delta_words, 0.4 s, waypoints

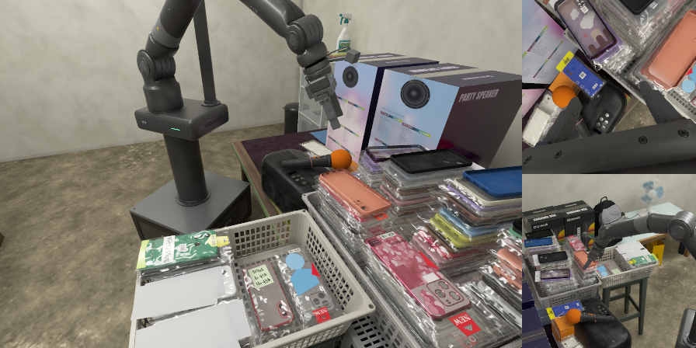R 199 245 665, 43 89 -16, -32 -1 -95, 89. Camera 715, -1 53 85, 100 3 0

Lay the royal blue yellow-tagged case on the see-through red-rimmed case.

R right 117 down 14 away 90 ccw 26 tipleft 1
